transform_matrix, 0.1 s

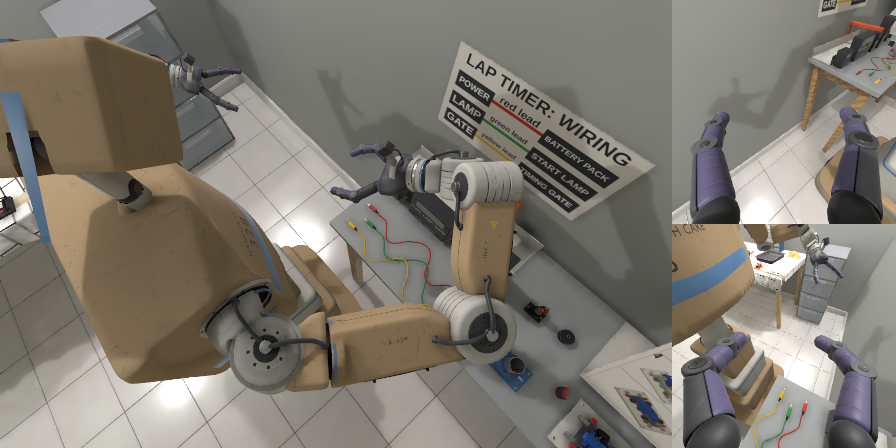R 337 -73 335, -39 82 -42, 90 43 0, 80, tips 0 -53 146, 0 44 145. L 326 443 197, 72 -56 -41, -60 -80 2, 126, tips 0 75 146, 0 -74 147. Base. Camera 126 -363 917, 18 34 -92, 76 -64 -9
right matrix: -0.182 0.903 -0.389 0.337 0.384 0.430 0.817 -0.073 0.905 -0.001 -0.425 0.335; gripper: 0.080; thumb: 0.000 -0.053 0.146; index: 0.000 0.044 0.145
left matrix: 0.337 -0.602 0.724 0.326 -0.230 -0.799 -0.556 0.443 0.913 0.021 -0.408 0.197; gripper: 0.126; thumb: 0.000 0.075 0.146; index: 0.000 -0.074 0.147
base: 0.000 0.000 0.000

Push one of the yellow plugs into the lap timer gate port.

right matrix: -0.174 0.910 -0.375 0.336 0.388 0.414 0.824 -0.072 0.905 -0.002 -0.425 0.323; gripper: 0.062; thumb: 0.000 -0.045 0.146; index: 0.000 0.031 0.130
left matrix: 0.337 -0.601 0.724 0.326 -0.232 -0.799 -0.555 0.443 0.913 0.019 -0.408 0.197
